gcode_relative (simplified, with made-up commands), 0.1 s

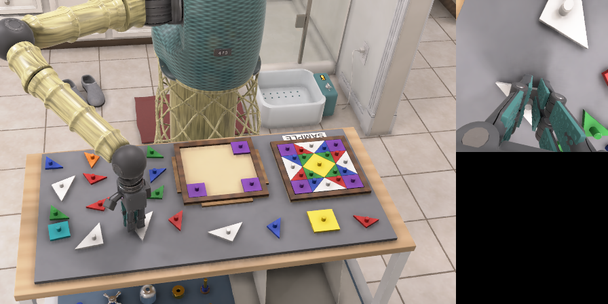R 756 -340 880, 0 0 -100, -95 -31 0, 12. Base. Camera 1800 -341 2124, -71 17 -68, 18 98 6

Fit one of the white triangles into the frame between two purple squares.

G91 G1 X-3.0 Y6.3 Z10.5 A0.0 B0.0 C0.5 S0.0
